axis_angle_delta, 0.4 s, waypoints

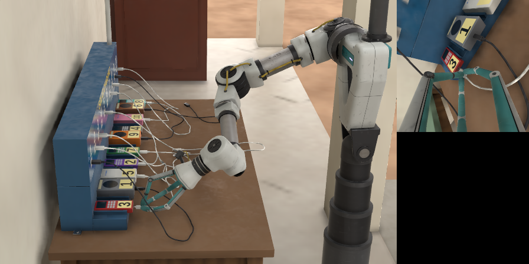R 694 136 52, 80 -3 -60, -60 2 -80, 2, tips 0 -3 194, 10 2 197, -10 1 197. Base. Camera 664 1859 1052, -7 -91 -40, -100 8 0

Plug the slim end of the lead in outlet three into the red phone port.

position: 1.0 0.0 0.2; rotation: 0.34 0.20 -0.92 0.6; gripper: 0.9; thumb: 0.0 0.4 -0.2; index: -2.5 -0.6 -1.0; middle: 2.5 -0.6 -1.0
base: 0.0 0.0 0.0
